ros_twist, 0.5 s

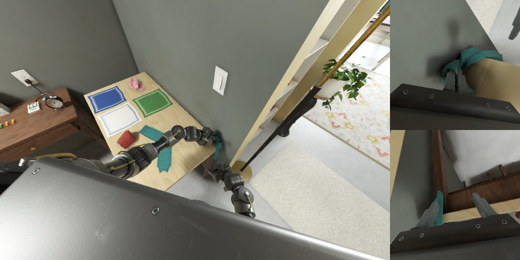R 430 -23 744, 52 49 -70, -69 73 -1, 80. L 583 13 828, 45 -62 -64, -61 32 -73, 4. Base. Head 15 55. Camera 120 19 1559, 55 15 -82, 26 -97 0

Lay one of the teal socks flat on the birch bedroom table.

right_twist: {linear: {x: 0.028, y: -0.012, z: 0.000}, angular: {x: 0.02, y: -0.04, z: -0.12}}
right_gripper: {position: 0.075}
left_twist: {linear: {x: 0.000, y: 0.000, z: 0.000}, angular: {x: 0.00, y: 0.00, z: 0.00}}
left_gripper: {position: 0.000}
cmd_vel: {linear: {x: 0.000, y: 0.000}, angular: {z: 0.000}}
head: {pan: 0.00, tilt: 0.00}
